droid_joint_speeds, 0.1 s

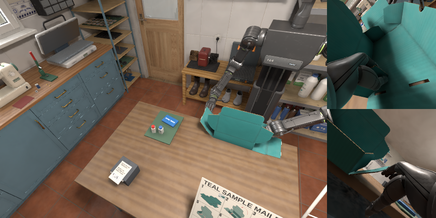R joints -29 13 11 91 -24 29 37, 392 -308 878, 77 10 -63, 62 8 78, 81, tips 13 -11 103, 17 86 105, 3 90 105, -11 90 102, -24 88 86. L joints 61 22 -104 75 83 -21 -16, 491 -10 863, -1 -7 -100, -40 92 -6, 0, tips 15 -36 102, 14 -45 104, 4 -45 104, -10 -42 102, -23 -43 91. Torso joints 874. Base. Camera 1258 -70 1832, -55 -43 -71, -53 84 -9

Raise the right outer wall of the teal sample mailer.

[-0.19, -0.12, -0.25, 0.68, -0.10, -0.69, -0.03, 0.00, 0.000, 0.000, 0.000, 0.000, 0.000, 0.000, 0.001, -0.008, 0.011, 0.000, 0.000, 0.000, 0.000, 0.000, 0.000, 0.00, 0.00, 0.00, 0.00, 0.01, 0.00, -0.01, 1.00, 0.000, 0.000, 0.000, 0.000, 0.000, 0.000, 0.000, 0.000, 0.000, 0.000, 0.000, 0.000, 0.000, 0.000, 0.000, 0.000, 0.000, 0.000, 0.00]
